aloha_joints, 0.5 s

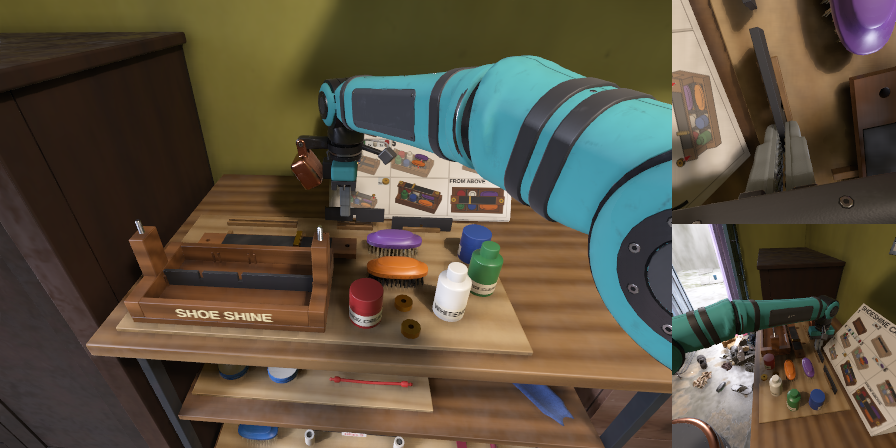R joints -43 28 73 0 79 -64, 694 595 859, 0 0 -100, -96 -29 0, 5. Camera 98 366 1245, 77 32 -55, 38 -92 -1
[-0.755, 0.485, 1.272, -0.002, 1.381, -1.115, 0.04]

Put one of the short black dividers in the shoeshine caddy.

[-0.892, 0.435, 1.263, 0.003, 1.436, -0.368, 0.00]
